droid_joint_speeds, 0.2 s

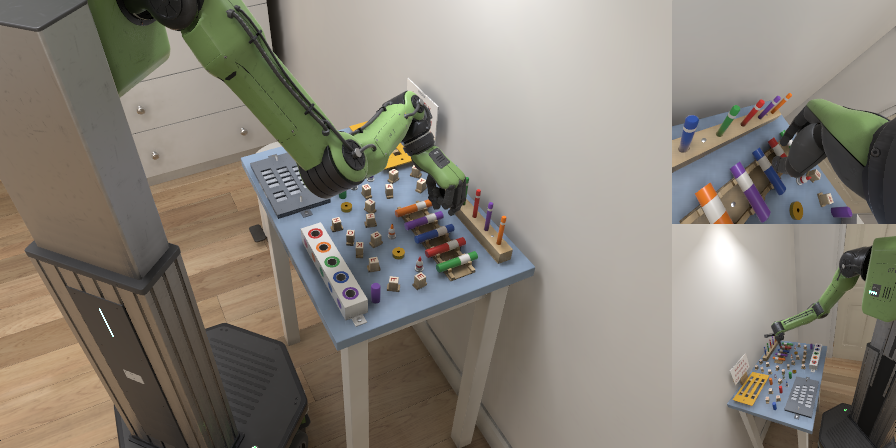R joints -5 38 87 -99 104, 312 -521 85, -12 -5 -99, -31 -95 8, 10, tips 16 29 123, 16 64 124, 6 44 73, -10 40 65. Torso joints 837. Base. Camera -619 -710 927, 66 31 -69, 39 -92 -4

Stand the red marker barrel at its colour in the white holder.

[0.80, -0.10, -1.51, -0.17, 0.41, 0.82, 0.000, 0.008, 0.001, 0.000, 0.000, 0.000, 0.000, -0.005, 0.007, 0.000, 0.000, 0.000, 0.000, 0.000, 0.000, 0.00]
